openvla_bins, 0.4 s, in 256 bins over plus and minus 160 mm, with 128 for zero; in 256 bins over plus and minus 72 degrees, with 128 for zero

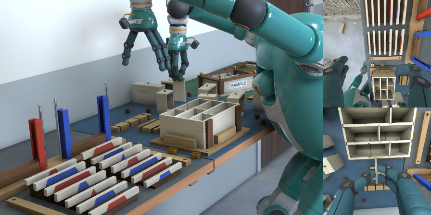R 58 -107 1838, 2 97 24, -58 21 -79, 0, tips 0 -10 144, 12 6 146, -12 6 146. L -46 -123 1454, 5 96 27, -75 -14 65, 126, tips 0 75 145, 12 -74 147, -12 -74 147. Base. Camera 598, -5 -96 -27

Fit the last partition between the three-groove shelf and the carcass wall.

160 131 125 128 129 129 0 128 128 128 128 128 128 128 128 128 128 128 128 128 128 128 255 128 128 128 128 128 128 128 128 128 128 128 128
